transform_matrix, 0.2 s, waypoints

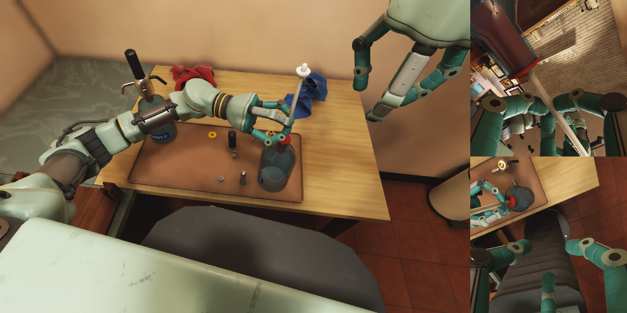R 367 -115 1264, 0 0 -100, -71 -70 0, 47, tips 0 -32 146, 27 16 146, -28 16 146. L 438 -24 1095, -17 -99 4, 99 -17 -1, 3, tips 0 14 132, 5 -4 132, -7 -5 131. Base. Head 14 57. Camera 94 17 1475, 53 13 -84, 25 -97 0
right matrix: 0.700 -0.714 0.004 0.367 -0.714 -0.700 0.000 -0.115 0.003 -0.003 -1.000 1.264; gripper: 0.047; thumb: 0.000 -0.032 0.146; index: 0.027 0.016 0.146; middle: -0.028 0.016 0.146
left matrix: -0.013 0.986 -0.167 0.438 -0.033 -0.168 -0.985 -0.024 -0.999 -0.007 0.035 1.095; gripper: 0.003; thumb: 0.000 0.014 0.132; index: 0.005 -0.004 0.132; middle: -0.007 -0.005 0.131
base: 0.000 0.000 0.000
head: 0.249 0.994

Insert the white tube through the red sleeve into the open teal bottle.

right matrix: 0.702 -0.712 0.005 0.387 -0.712 -0.702 0.000 -0.089 0.004 -0.003 -1.000 1.262; gripper: 0.048; thumb: 0.000 -0.031 0.146; index: 0.028 0.016 0.147; middle: -0.027 0.016 0.146
left matrix: -0.013 0.986 -0.167 0.438 -0.033 -0.168 -0.985 -0.024 -0.999 -0.007 0.035 1.092; gripper: 0.000; thumb: 0.001 0.003 0.124; index: -0.003 0.004 0.126; middle: 0.003 0.002 0.122
